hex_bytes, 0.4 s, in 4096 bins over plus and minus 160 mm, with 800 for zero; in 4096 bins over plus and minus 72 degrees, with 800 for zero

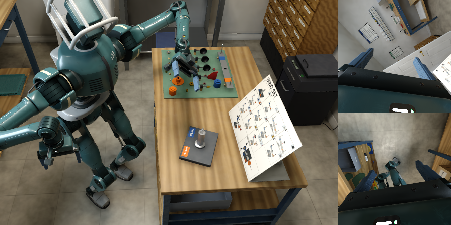R -369 989 633, 0 100 -1, -96 -1 -27, 110. L 100 789 892, 6 6 -100, 73 68 9, 110. Base. Camera 1182, 3 74 67, 100 -4 0

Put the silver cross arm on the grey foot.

8008008008008008000006FEC7A666550686361000800800800
